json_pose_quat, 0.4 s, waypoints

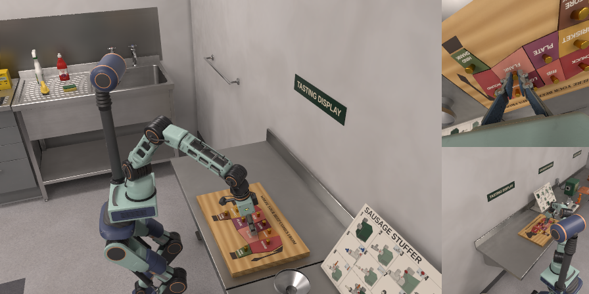R 478 -405 57, 25 0 -97, 3 100 1, 15. Base. Camera 155 -1556 1142, 15 85 -50, 98 -19 -2
{"arm": {"position": [0.478, -0.405, 0.057], "rotation": [0.124, 0.017, 0.992, 0.003], "gripper": 0.015}, "base": [0.000, 0.000, 0.000]}

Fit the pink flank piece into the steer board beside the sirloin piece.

{"arm": {"rotation": [0.124, 0.016, 0.992, 0.003], "gripper": 0.034}}
